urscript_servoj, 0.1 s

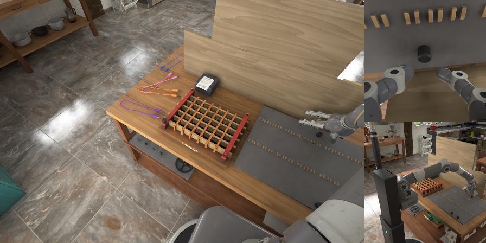R joints 29 66 18 63 -21 34 -102, 840 -227 69, 42 1 -91, 18 98 9, 34, tips 0 -30 176, 30 124 157, 0 27 178, -30 124 157. Torso joints 832. Base. Camera 4 192 872, 52 29 -81, 48 -88 0
servoj([0.4981, 1.1508, 0.3169, 1.1005, -0.3721, 0.5998, -1.7745])
rq_move(199)
set_thumb([0.000, -0.030, 0.176])
set_index([0.030, 0.124, 0.157])
set_middle([0.000, 0.027, 0.178])
set_ring([-0.030, 0.124, 0.157])
set_torso([0.832])
set_base([0.000, 0.000, 0.0000])

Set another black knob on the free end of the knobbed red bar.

servoj([0.4955, 1.1761, 0.3144, 1.0953, -0.3711, 0.5777, -1.7677])
rq_move(198)
set_base([0.000, 0.000, 0.0002])
